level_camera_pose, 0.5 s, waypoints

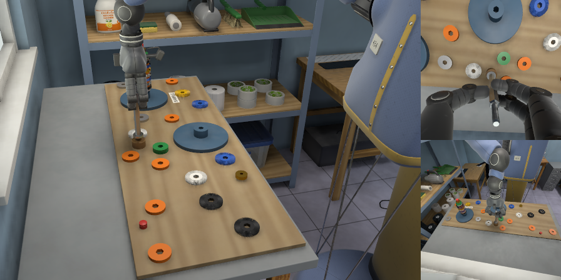R -197 524 1066, 0 100 -1, 28 -1 -96, 0, tips 0 -13 159, 15 9 160, -15 10 160. Base. Camera 668, 1 51 86, 100 -2 0
R451631516500600499528499404000t500500500i500500500m500500500 B500500500

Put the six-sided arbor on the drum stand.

R463620520500600499528499404000t500505498i500497499m500495498
